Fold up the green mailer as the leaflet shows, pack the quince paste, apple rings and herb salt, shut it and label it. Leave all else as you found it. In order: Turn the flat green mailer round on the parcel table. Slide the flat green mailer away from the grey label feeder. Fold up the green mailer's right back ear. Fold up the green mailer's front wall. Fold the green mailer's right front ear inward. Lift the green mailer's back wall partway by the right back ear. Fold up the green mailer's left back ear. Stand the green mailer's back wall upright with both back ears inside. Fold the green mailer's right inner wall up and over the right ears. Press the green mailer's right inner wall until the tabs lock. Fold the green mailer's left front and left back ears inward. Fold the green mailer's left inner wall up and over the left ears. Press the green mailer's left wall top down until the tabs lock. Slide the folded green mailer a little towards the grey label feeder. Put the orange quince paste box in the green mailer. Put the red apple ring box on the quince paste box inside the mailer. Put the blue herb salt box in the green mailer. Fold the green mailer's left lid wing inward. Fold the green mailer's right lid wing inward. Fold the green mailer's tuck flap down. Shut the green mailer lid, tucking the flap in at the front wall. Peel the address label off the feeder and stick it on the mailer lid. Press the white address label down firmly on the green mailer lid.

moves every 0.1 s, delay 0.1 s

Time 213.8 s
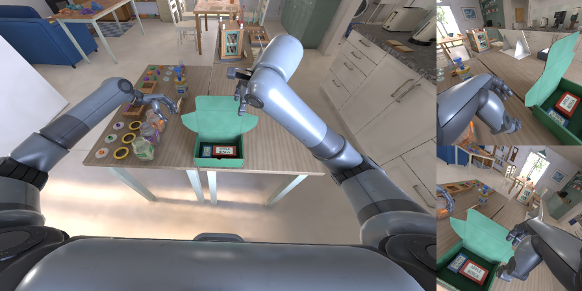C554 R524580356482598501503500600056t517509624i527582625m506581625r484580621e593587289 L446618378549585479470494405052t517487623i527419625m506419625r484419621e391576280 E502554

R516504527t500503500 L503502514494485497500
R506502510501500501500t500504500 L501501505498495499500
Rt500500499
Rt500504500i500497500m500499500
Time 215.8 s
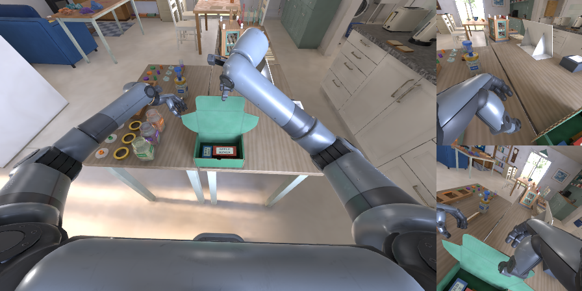C554 R507589374480598501502500600039t517520623i526575624m506576624r485576621e579585297 L455626391556581483489487402052t517487623i527419625m506419625r484419621e401581288 E502554

R500530500t499500500m500499500r500498500
R500531500t500499500i500499500m500499500r500496500
R500524500t500507499i500494499m500497499
R501511500t500501500i500497500m500498500r500498500
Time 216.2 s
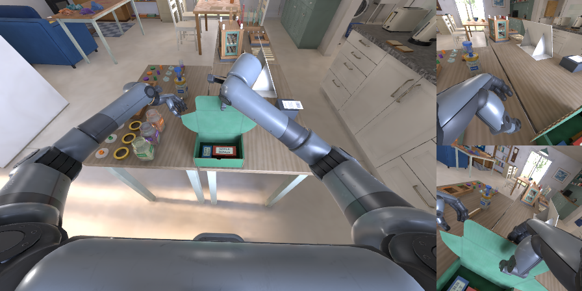C554 R507600374479598501503500600036t517521623i526573625m506574624r485572621e579589294 L455626391556581483489487401052t517487623i527419625m506419625r484419621e401581288 E502554

Rt500503500i500498500
Rt501510498i500494499m500496500
Rt500502500i500496500m500496500r500495500
Rt500501501i500496500m500496500 L500500500
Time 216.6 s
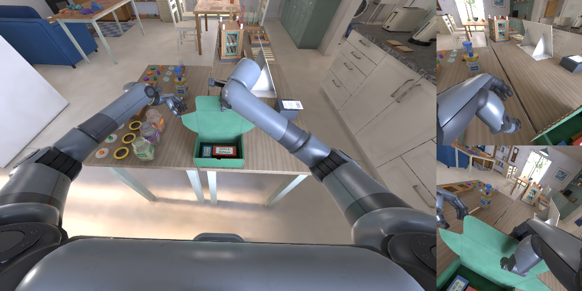C554 R507602374479598501503500600021t517530622i525566624m506570624r485570621e580590293 L455626391556581483489487401052t517487623i527419625m506419625r484419621e400581288 E502554

Rt499499502i500497501m500496501r500495500
Rt500502501i500496500m500496500r500495500
Rt500504500i500495500m500495500r500495500
Rt500505500i499495500m500495500r500495500
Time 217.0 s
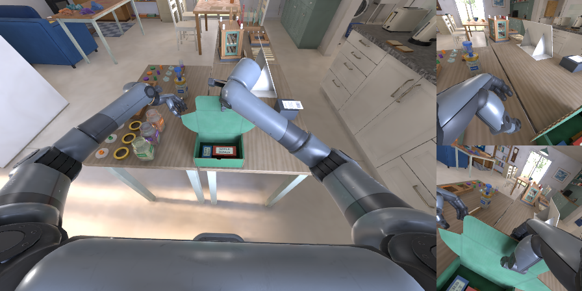C554 R507602374479598501503500600017t517530624i525562625m506565625r486563621e580590293 L455626391556581483489487401052t517487623i527419625m506419625r484419621e400581288 E502554

Rt500505500i500495500m500495500r500495500
Rt500505500i500495500m500495500r500495500
Rt500505500i499494500m500495500r500495500
Rt500505500i499495500m500495500r500495500
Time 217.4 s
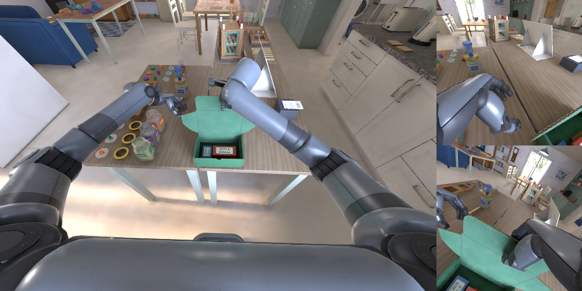C554 R507602374479598501503500600006t517535624i524557625m506559625r486558621e580590293 L455626391556581483489487401052t517487623i527419625m506419625r484419621e401581288 E502554

Rt500505500i500495500m500495500r500495500
Rt500501500i500499500m500495500r500496500
Rt501507498i500495498m500499499r500496499
Rt502517493i499490495m500498497
